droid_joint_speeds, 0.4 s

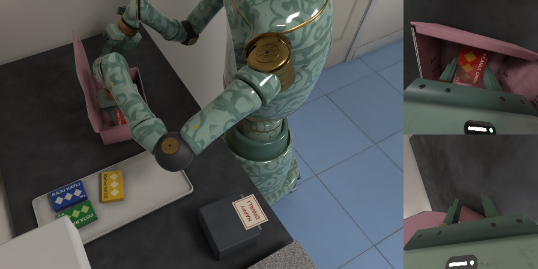R joints 41 2 -29 117 58 -139 -35, 541 -78 67, 59 11 -80, -67 -48 -56, 46. L joints 80 37 -71 105 118 -123 28, 489 162 28, 0 -1 -100, 98 19 0, 55. Torso joints 264. Base. Camera 319 861 880, -6 -59 -81, -100 9 0

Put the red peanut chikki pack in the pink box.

[0.00, 0.00, 0.00, 0.00, 0.00, 0.00, 0.00, 0.58, -0.04, 0.00, 0.00, -0.01, -0.04, 0.02, -0.02, 0.36, 0.000, 0.000, 0.000, 0.000]
